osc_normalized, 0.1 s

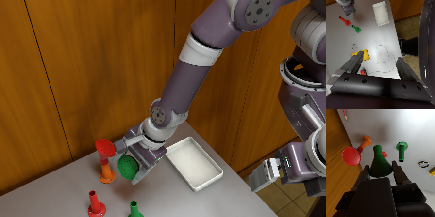R 484 -265 158, 42 -17 -89, -36 87 -33, 63. L 284 17 374, 2 -35 -94, -96 25 -11, 94. Camera 604 242 872, -28 -66 -70, -92 39 0

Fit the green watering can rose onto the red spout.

[0.071, -0.010, 0.022, 0.046, -0.082, -0.156, -0.14, 0.000, 0.000, 0.000, 0.000, 0.000, 0.000, -1.00]
